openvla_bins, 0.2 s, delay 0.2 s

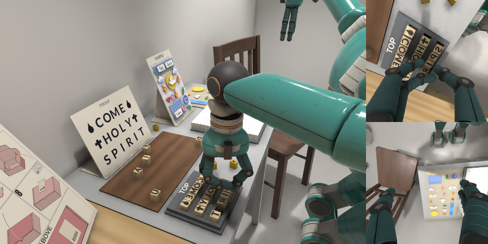R 391 -327 953, 4 88 47, -47 44 -77, 126, tips 0 -75 146, 12 74 147, -12 74 147. L 86 136 556, 4 87 50, 100 -2 -4, 5, tips 0 21 146, 12 -14 147, -12 11 130. Base. Camera 1223, -4 -88 -47

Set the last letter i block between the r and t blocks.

128 128 128 128 128 128 255 128 128 128 128 128 128 128 128 128 102 118 146 128 124 125 10 128 128 128 128 128 128 128 128 128 128 128 128
